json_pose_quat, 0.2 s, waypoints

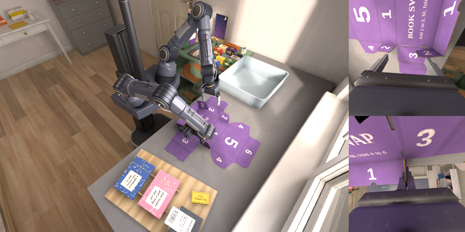R 393 -112 59, -82 5 -57, -6 -100 0, 3. L 457 132 128, 23 -1 -97, -97 7 -23, 102. Base. Camera 773 -610 953, -41 47 -78, 79 61 -5
{"right": {"position": [0.393, -0.112, 0.059], "rotation": [0.016, -0.885, 0.027, 0.464], "gripper": 0.003}, "left": {"position": [0.457, 0.132, 0.128], "rotation": [0.082, -0.677, 0.727, -0.085], "gripper": 0.102}, "base": [0.000, 0.000, 0.000]}

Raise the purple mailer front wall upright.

{"right": {"rotation": [0.016, -0.885, 0.027, 0.465], "gripper": 0.000}, "left": {"position": [0.449, 0.132, 0.123], "rotation": [0.086, -0.686, 0.717, -0.087]}}
